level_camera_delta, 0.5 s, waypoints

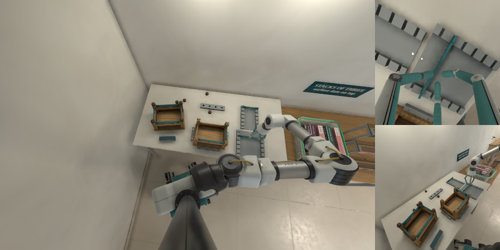R 503 1056 344, -1 100 0, -15 0 -99, 21, tips 0 -17 200, 15 9 199, -14 8 199. Base. Camera 1135, -1 92 38, 100 1 0

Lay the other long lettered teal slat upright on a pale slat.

R505539501501500499501t500500500i500500500m500500500 B500500500
